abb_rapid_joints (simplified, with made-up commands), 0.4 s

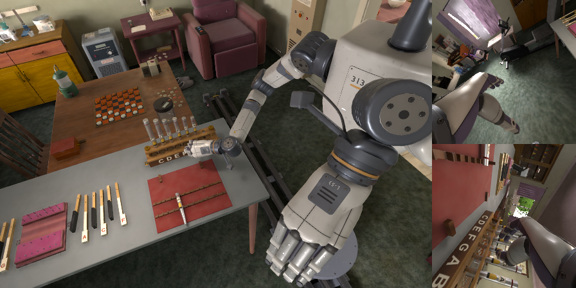R joints -19 43 -13 99 -42 -73 37, 362 -569 935, -16 -89 -42, 97 -21 8, 25, tips 15 27 124, 24 67 125, 6 66 125, -10 40 66, -22 39 59. L joints 105 30 -72 97 72 -98 63, 572 88 1416, 0 0 -100, -100 0 0, 96, tips 15 12 123, 21 -106 124, 4 -106 125, -13 -107 122, -28 -104 102. Torso joints 897. Base. Camera 748 147 1816, -40 -55 -74, -74 67 -10
T_ROB_R: MoveAbsJ [-19.4,42.5,-13.0,98.8,-42.1,-73.2,36.5], v10, fine, tool0;
T_ROB_R: g_MoveTo 24.9;
T_ROB_R: Set_thumb [14.8,26.7,124.2];
T_ROB_R: Set_index [23.8,66.8,125.3];
T_ROB_R: Set_middle [6.1,66.4,125.2];
T_ROB_R: Set_ring [-9.7,39.8,65.8];
T_ROB_R: Set_little [-21.7,38.7,59.3];
T_ROB_L: MoveAbsJ [105.0,29.7,-72.2,96.9,71.7,-98.4,62.9], v10, fine, tool0;
T_ROB_L: g_MoveTo 96.0;
T_ROB_L: Set_thumb [15.1,12.0,123.1];
T_ROB_L: Set_index [21.1,-105.7,124.2];
T_ROB_L: Set_middle [4.0,-106.2,125.3];
T_ROB_L: Set_ring [-12.5,-106.9,121.5];
T_ROB_L: Set_little [-28.1,-104.4,102.2];
Set_torso [897.1];
Set_base [0.0,0.0,0.0];

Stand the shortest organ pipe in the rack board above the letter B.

T_ROB_R: MoveAbsJ [-12.3,39.8,-11.0,98.0,-27.7,-66.7,36.9], v200, fine, tool0;
T_ROB_R: g_MoveTo 25.3;
T_ROB_R: Set_thumb [14.9,27.4,124.3];
T_ROB_R: Set_index [23.8,66.9,125.2];
T_ROB_R: Set_middle [6.1,66.3,125.2];
T_ROB_R: Set_ring [-9.7,39.8,65.9];
T_ROB_R: Set_little [-21.5,38.7,59.4];
